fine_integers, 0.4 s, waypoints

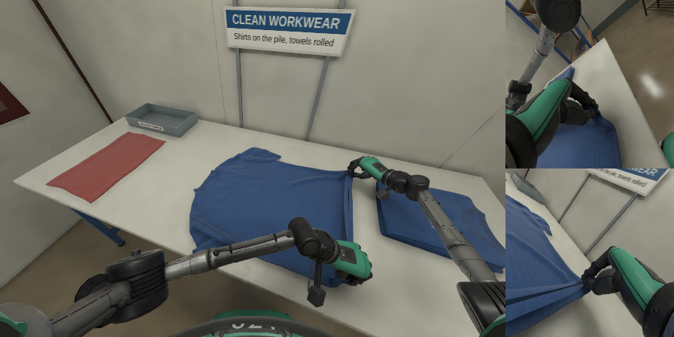R 604 -398 880, 49 22 -84, 76 35 54, 0, tips 11 36 125, 23 44 123, 7 51 127, -10 43 56, -22 42 51. L 225 -253 875, -4 -24 -97, 17 95 -25, 0, tips 14 -40 124, 24 -49 125, 7 -49 127, -10 -43 56, -22 -42 51. Base. Head 0 43. Camera 98 0 1408, 71 0 -71, 0 -100 0
60420,-39845,88020,14854,23133,6717,0,1139,3578,12525,2280,4384,12343,716,5101,12723,-990,4313,5587,-2156,4170,5085,22546,-25257,87531,-2694,-30866,3882,0,1395,-4048,12427,2437,-4866,12517,662,-4928,12659,-966,-4268,5602,-2174,-4158,5107,0,0,0,10,7515

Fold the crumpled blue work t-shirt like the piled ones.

59736,-41726,84580,15157,23582,6064,0,2160,8298,9775,1554,2641,11273,255,2559,11064,-1003,4340,5568,-2088,4150,5110,21808,-27086,84153,-3205,-30985,2643,0,2123,-8321,9810,1650,-2674,11317,279,-2625,11063,-975,-4290,5587,-2135,-4137,5128,-4,-13,1,-9,7506
